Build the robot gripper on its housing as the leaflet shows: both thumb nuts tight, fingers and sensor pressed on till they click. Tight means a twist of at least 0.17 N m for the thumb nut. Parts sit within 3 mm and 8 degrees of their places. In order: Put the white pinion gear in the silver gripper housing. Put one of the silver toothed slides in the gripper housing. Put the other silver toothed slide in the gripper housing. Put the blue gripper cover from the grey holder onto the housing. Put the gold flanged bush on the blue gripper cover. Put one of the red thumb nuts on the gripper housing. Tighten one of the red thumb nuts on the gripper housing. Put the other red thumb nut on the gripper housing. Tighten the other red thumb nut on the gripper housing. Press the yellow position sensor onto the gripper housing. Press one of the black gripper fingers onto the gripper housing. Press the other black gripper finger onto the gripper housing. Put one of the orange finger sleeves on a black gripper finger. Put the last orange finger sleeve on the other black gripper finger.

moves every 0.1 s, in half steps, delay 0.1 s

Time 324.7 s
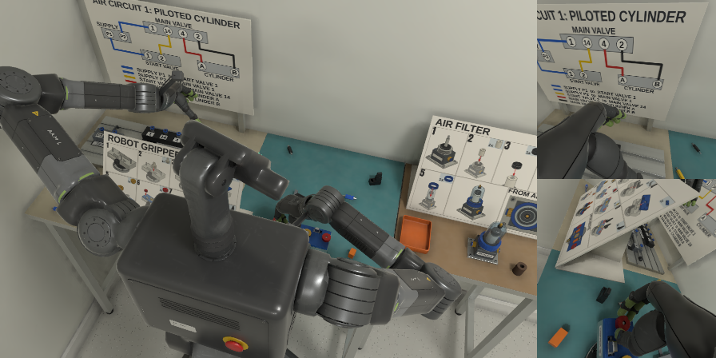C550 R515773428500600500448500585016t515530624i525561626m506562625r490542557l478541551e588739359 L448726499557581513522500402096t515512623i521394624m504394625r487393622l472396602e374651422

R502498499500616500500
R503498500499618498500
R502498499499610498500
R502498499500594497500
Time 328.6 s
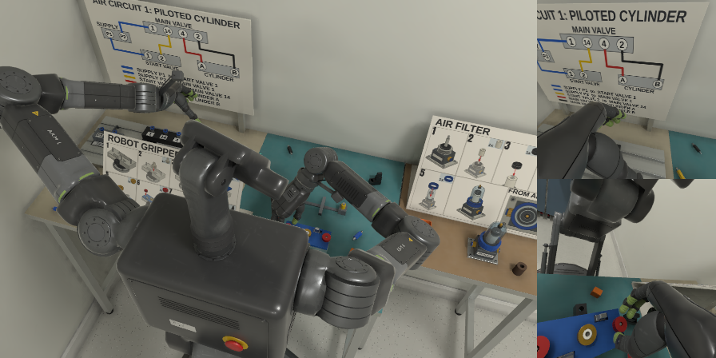C550 R515772428500600501424500436029t515525624i523569625m506569625r490541566l479539560e580725388 L448726499557581513522500402096t515512623i521394624m504394625r487393622l472396602e374651421

R500506497500478500500t500502500i500498500m500498500
Rt500505500i500495500m500495500
Rt500505500i500495500
Rt500505500i500495500m500495500
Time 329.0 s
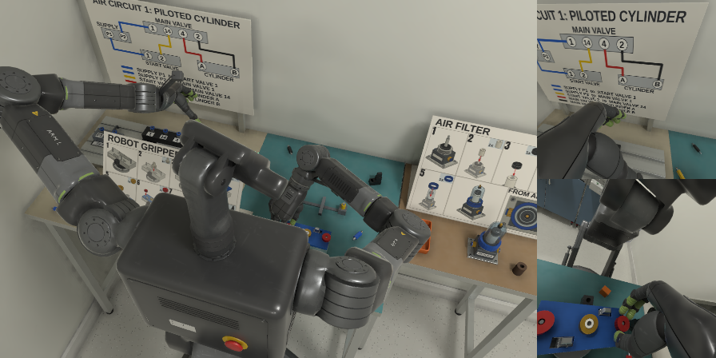C550 R515773428500600501430500428022t515528625i523565626m506565625r490541566l479539560e578725389 L448726499557581513522500402096t515512623i521394624m504394625r487393622l472396602e374651421

Rt500499500i500495500m500495500
Rt500499500i500499500m500498500
Rt501508498i500497499m500498499l500500499
Rt501516496i499495498m500496498r500500497l500500497
R503498498500502500500t502522493i499491497m499493496l501500497
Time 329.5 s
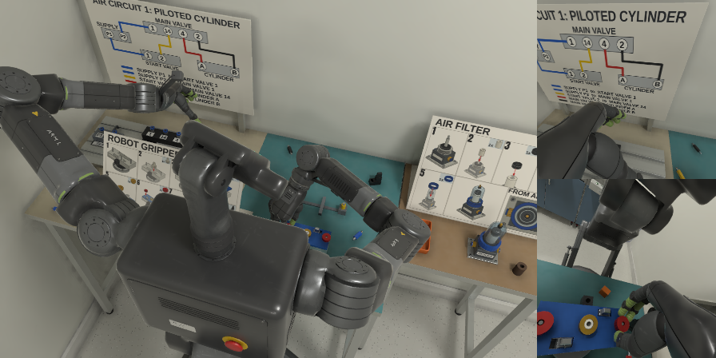C550 R515773428500600501430500428019t515528625i524562626m507562625r490541566l479539559e578725389 L447726499557581513522500402096t515512623i521394624m504394625r487393622l472396602e374651421

R500498497500522500500t502520494m499492496r500500497
R500498497500550500500i498490497m499491496r500500497l501501497
R500498497500580500500
R500498497500600500500t503519494m500492497r500500497
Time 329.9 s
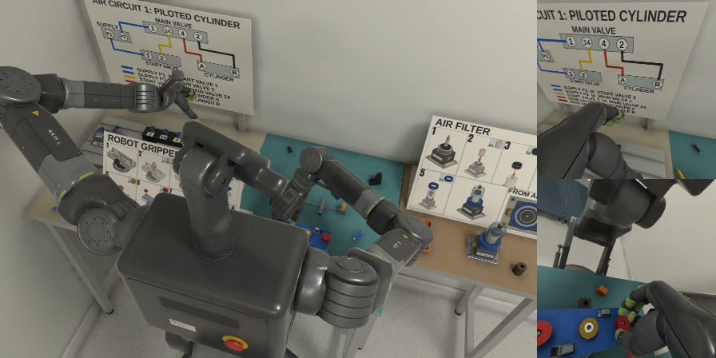C550 R515773428500600500416500446017t514530624i524562625m506562625r490541562l479540555e583727383 L448726499557581513522500402096t515512623i521394624m504394625r487393622l472396602e374651421

R500498497501612502500r500500497l500500498
R502498499501614502500
R502498499501614502500r500501497l500500498
R500498497500612500500
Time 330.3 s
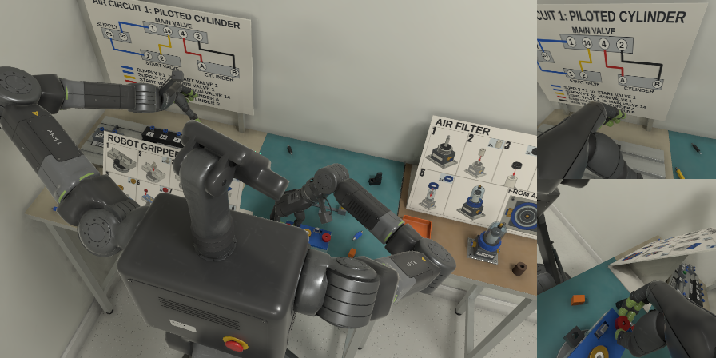C550 R515773428500600500405500531017t514530624i523562626m506562625r490541558l479540553e592731368 L448726499557581513522500402096t515512623i521394624m504394625r487393622l472396602e374651421

R500498497500612500500
R500498497501612502500r500501499l500501499
R500498497503616500500
R500498500502618499500
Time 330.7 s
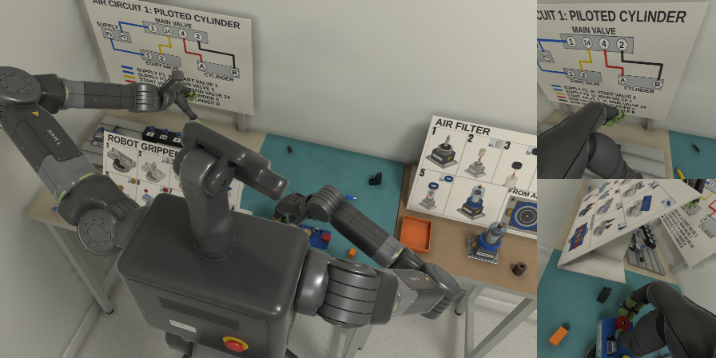C550 R515773428499600500446500584017t514530624i523562626m506562625r490542557l478541551e587741358 L448726499557581513522500402096t515512623i521394624m504394625r487393622l472396602e374651421

R500498500499616498500r499501499l500501499
R500498500499616498500
R502498499499604498500
R502498499499586498500
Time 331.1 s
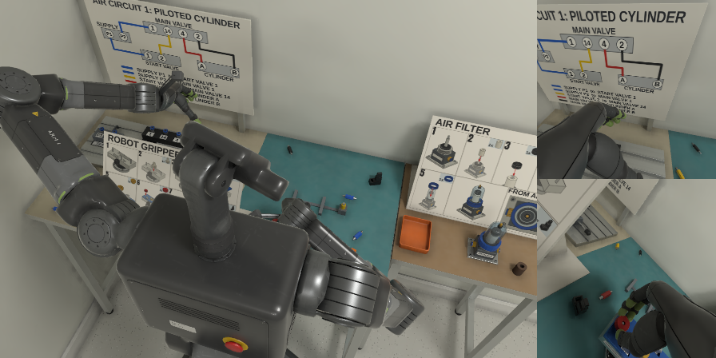C550 R515773428499600500524500597017t513530624i523562625m506562625r490543556l478542551e566755359 L448725498557581513522500402096t515512623i521394624m504394625r487393622l472396602e374651421

R502498499499554498500t506519494m499490496
R503498498499526498500
hold
hold
